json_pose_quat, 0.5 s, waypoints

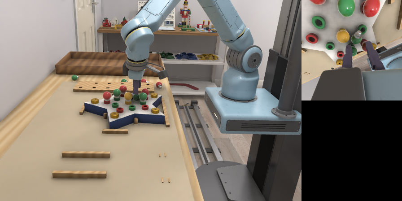R 508 255 857, 1 -23 -97, -20 -96 22, 31. Base. Camera 493 1129 1181, -4 -92 -38, -100 3 3
{"arm": {"position": [0.508, 0.255, 0.857], "rotation": [0.113, 0.989, -0.098, 0.018], "gripper": 0.031}, "base": [0.000, 0.000, 0.000]}

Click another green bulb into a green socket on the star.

{"arm": {"position": [0.508, 0.251, 0.827], "rotation": [0.114, 0.988, -0.099, 0.018]}}
